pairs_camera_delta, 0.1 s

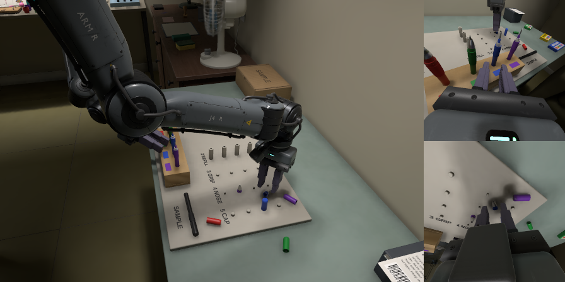R 151 116 817, -7 85 51, 84 32 -43, 29. L -147 10 899, 86 50 -10, -40 55 -73, 25. Base. Camera 1409, 0 -80 -60

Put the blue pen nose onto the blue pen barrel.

R: position x=+0 y=+6 z=+4 rotation rx=+0.0 ry=+0.2 rz=+0.2 | base forward=+0 left=+0 turn_left=+0.0
